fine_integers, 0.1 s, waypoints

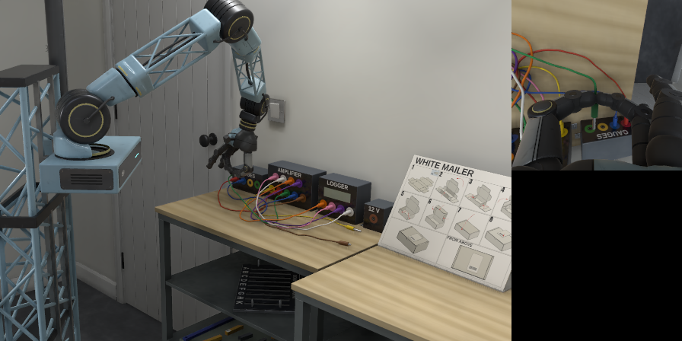R 446 537 109, -28 3 -96, -69 69 22, 0, tips 0 -13 158, 30 94 176, 0 7 161, -30 94 176. Base. Camera 548 -1797 757, -1 97 -26, 100 1 1
44643,53739,10857,11384,-26548,-2051,0,0,-1265,15840,3034,9411,17643,0,717,16085,-3034,9434,17618,0,0,0

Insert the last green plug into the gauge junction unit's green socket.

46244,55732,7938,11389,-26634,-2125,0,0,-165,15140,3034,9397,17653,0,-983,14985,-3034,9529,17625,-4,1,-1
